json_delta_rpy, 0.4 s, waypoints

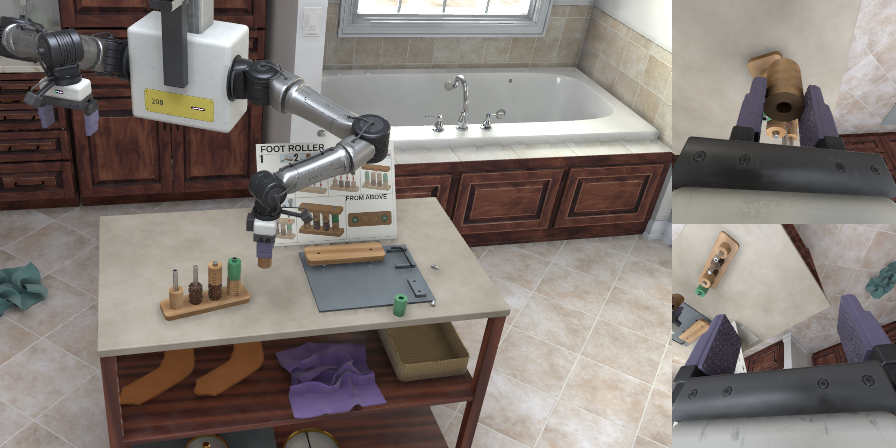R 590 -49 510, 0 0 -100, 0 -100 0, 94. L 453 372 179, 0 0 -100, 98 18 0, 33. Base. Camera 1970 786 1281, -83 -13 -54, -21 97 9

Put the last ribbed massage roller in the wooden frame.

{"right": {"position": {"x": -0.2, "y": 0.0, "z": 0.2}}, "left": {"position": {"x": 58.6, "y": -150.1, "z": 19.4}, "grip": 0.25}, "base": {"forward": 0.1, "left": -0.1, "turn_left": 0.0}}
